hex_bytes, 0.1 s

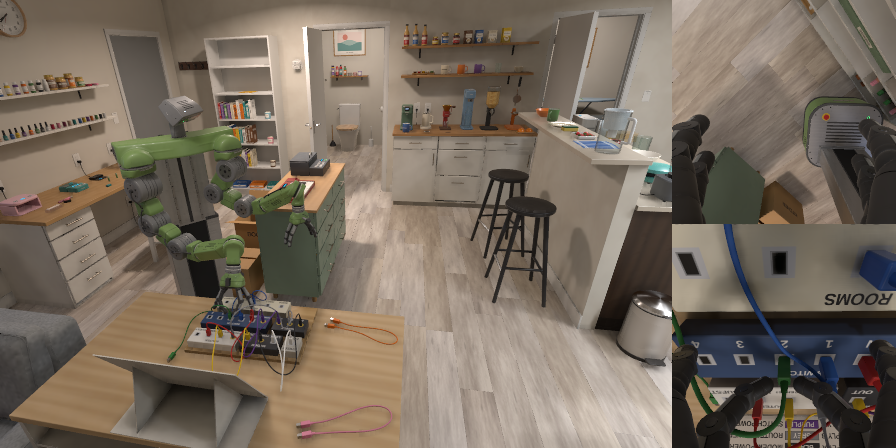R -447 919 1184, -8 92 -39, 99 2 -16, 126, tips 18 -82 143, 18 82 143, -18 16 146, -18 -18 147. L -202 834 1615, 0 100 0, -80 0 -60, 126, tips 18 74 147, 18 -74 147, -18 -74 147, -18 74 147. Base. Camera 1775, -2 43 90, 100 4 0

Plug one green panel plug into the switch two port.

7FC7FE78A80080080000D8007F4801800800800800800800800800800800800800800800800000800800800800800800800800800800800800800800800
